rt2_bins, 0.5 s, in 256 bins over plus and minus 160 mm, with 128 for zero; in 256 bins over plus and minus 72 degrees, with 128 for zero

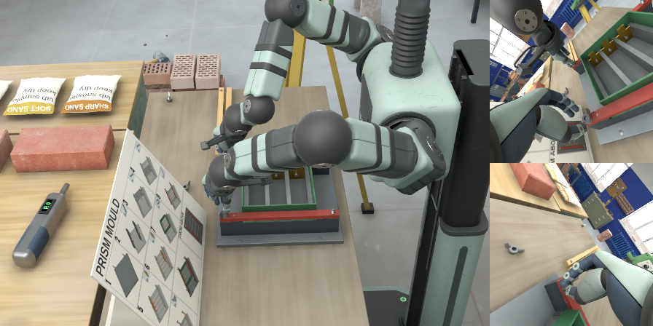R 458 -90 80, 1 -1 -100, 35 -94 1, 0, tips 2 31 102, 17 31 100, 5 55 107, -8 35 48. L 452 116 105, 0 -1 -100, -36 93 -1, 22, tips 13 -22 104, 20 -56 105, 5 -56 105, -8 -34 55. Base. Camera 347 1166 1065, 4 -78 -63, -100 -1 -5

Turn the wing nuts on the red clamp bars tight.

0 129 128 139 128 127 156 241 123 120 128 128 133 128 131 137 129 128 128 128 128 128 128 128 128 128 185 128 128 128 128 128 128 128 128 128 128 128 128 128 128 128
